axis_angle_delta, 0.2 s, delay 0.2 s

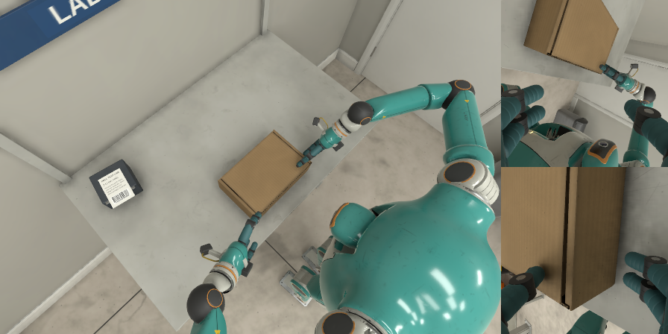R 384 -124 69, 19 65 -74, 11 -76 -64, 80, tips 0 -49 146, 12 48 147, -12 48 147. L 319 202 235, 20 -78 -60, 30 -54 79, 80, tips 0 49 145, 12 -48 146, -12 -48 146. Base. Camera 248 311 996, 25 -28 -93, -71 -71 3

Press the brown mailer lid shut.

right position: 0.0 0.0 0.1; rotation: -0.99 -0.12 0.08 0.3; gripper: 7.6; thumb: 0.0 0.1 0.0; index: 0.0 -0.4 0.0; middle: 0.0 -0.4 0.0
left position: 0.2 0.2 0.0; rotation: -0.49 0.25 -0.83 0.2; gripper: 7.5; thumb: 0.0 -0.4 0.0; index: 0.0 0.5 0.0; middle: 0.0 0.4 0.0
base: 0.0 0.0 0.0
